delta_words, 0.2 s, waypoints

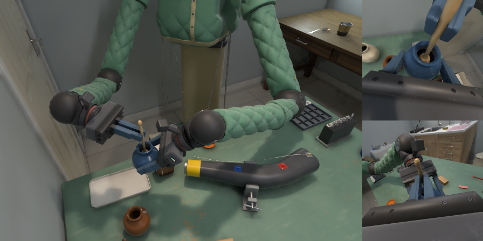R -118 427 441, 93 22 -29, -30 0 -95, 7. L -114 517 438, -82 57 3, 4 0 100, 78. Camera 719, -1 65 76, 100 2 0

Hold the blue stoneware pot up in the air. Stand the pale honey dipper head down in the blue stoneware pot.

R down 20 ccw 1 close 7 L right 1 down 1 tipaway 0 close 10
